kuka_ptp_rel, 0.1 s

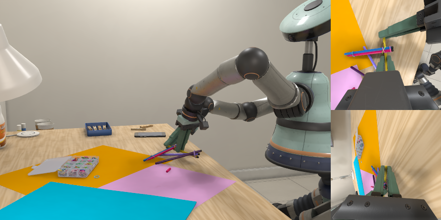R joints 65 -16 -68 68 -134 54 100, 474 293 30, 34 71 -61, -22 -57 -79, 8. L joints -12 120 2 125 103 -43 15, 408 323 34, 36 -15 -92, -38 -93 0, 7. Torso joints 132. Camera -229 1531 417, 49 -85 -17, -87 -50 0

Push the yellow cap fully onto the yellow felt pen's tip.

R: PTP_REL {A1 0.41, A2 0.22, A3 0.59, A4 -1.50, A5 1.41, A6 -0.56, A7 -1.99}
R: GRIP(0.0)
L: GRIP(0.0)
